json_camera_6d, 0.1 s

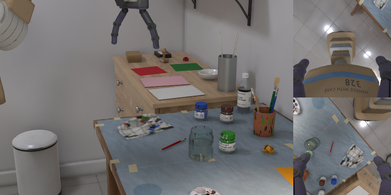R -35 -163 1291, 1 95 31, -86 -15 49, 126, tips 0 -72 146, 0 71 147. L -433 -313 1361, 1 95 31, 86 15 -48, 126, tips 0 75 146, 0 -74 147. Camera 1359, -1 -95 -31
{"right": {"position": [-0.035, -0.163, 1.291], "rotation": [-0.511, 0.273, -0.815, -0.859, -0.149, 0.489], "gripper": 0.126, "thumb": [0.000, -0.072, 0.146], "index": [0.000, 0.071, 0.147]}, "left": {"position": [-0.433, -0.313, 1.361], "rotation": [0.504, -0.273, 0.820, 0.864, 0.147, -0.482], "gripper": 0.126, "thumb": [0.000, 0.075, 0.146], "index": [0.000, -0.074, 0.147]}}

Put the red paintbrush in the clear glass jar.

{"right": {"position": [-0.010, -0.138, 1.310], "rotation": [-0.563, 0.262, -0.784, -0.826, -0.166, 0.538], "gripper": 0.105, "thumb": [0.000, -0.061, 0.147], "index": [0.000, 0.060, 0.147]}, "left": {"position": [-0.432, -0.313, 1.361], "rotation": [0.504, -0.272, 0.820, 0.864, 0.147, -0.482], "gripper": 0.126, "thumb": [0.000, 0.075, 0.146], "index": [0.000, -0.074, 0.147]}}
